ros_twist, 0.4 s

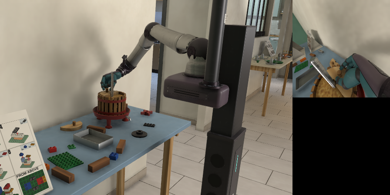R 639 -66 193, -39 65 -66, 86 51 -1, 12, tips 15 27 124, 15 66 125, 7 43 70, -10 40 60, -22 39 55. Base. Camera -460 1214 620, 52 -81 -27, -83 -56 5

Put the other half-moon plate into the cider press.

twist: {linear: {x: 0.028, y: -0.049, z: 0.082}, angular: {x: -0.04, y: -0.02, z: -0.17}}
gripper: {position: 0.021}
thumb: {thumb_x: 0.001, thumb_y: -0.014, thumb_z: 0.000}
index: {index_x: 0.000, index_y: 0.017, index_z: 0.000}
middle: {middle_x: 0.000, middle_y: -0.001, middle_z: 0.003}
ring: {ring_x: 0.001, ring_y: -0.001, ring_z: 0.003}
little: {little_x: -0.001, little_y: -0.001, little_z: 0.005}
cmd_vel: {linear: {x: 0.000, y: 0.000}, angular: {z: 0.000}}
